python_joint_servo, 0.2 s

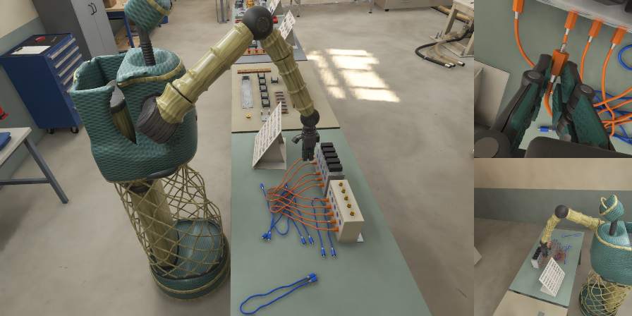R joints 129 -17 1 104 24 -22 -3, 729 -86 163, 6 -1 -100, -9 -100 0, 13. Torso joints 829. Base. Camera 307 -1196 1141, 4 76 -65, 99 -10 -5
arm.servo_j([2.257, -0.304, 0.016, 1.821, 0.420, -0.383, -0.047])
arm.gripper.move(0.013)
torso.move(0.829)
base.move(0.000, 0.000, 0.000)

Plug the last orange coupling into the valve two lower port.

arm.servo_j([2.150, -0.311, 0.027, 1.742, 0.375, -0.339, 0.022])
arm.gripper.move(0.000)
